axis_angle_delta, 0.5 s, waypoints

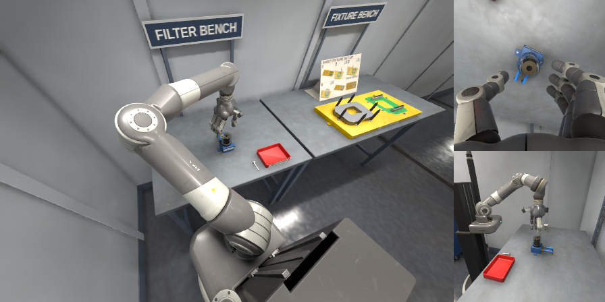R 513 -228 1017, 0 0 -100, -14 99 0, 82, tips 0 -54 176, 30 51 178, 0 51 178, -30 51 178. Camera 3 114 1569, 53 -35 -77, -56 -83 0

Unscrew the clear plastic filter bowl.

position: 0.0 0.0 -5.2; rotation: 0.24 0.03 0.97 0.2; gripper: 6.8; thumb: 0.0 0.8 0.0; index: 0.0 -0.8 0.0; middle: 0.0 -0.8 0.0; ring: 0.0 -0.8 0.0
